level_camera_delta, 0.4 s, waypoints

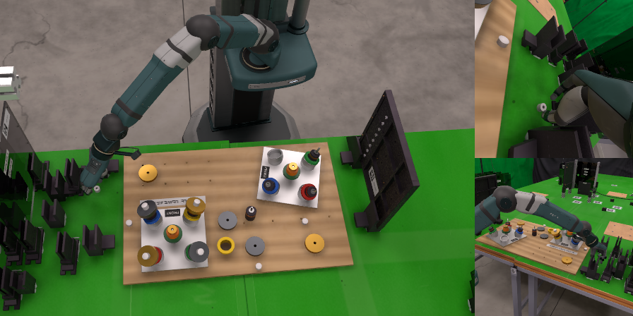R -356 1409 659, -16 98 9, -54 -1 -84, 17, tips 15 24 124, 16 69 125, 6 44 74. Base. Camera 1448, 5 88 48, 100 -6 0

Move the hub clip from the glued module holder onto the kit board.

R500523502500500500499t500500500i500500500m500500501 B500500500
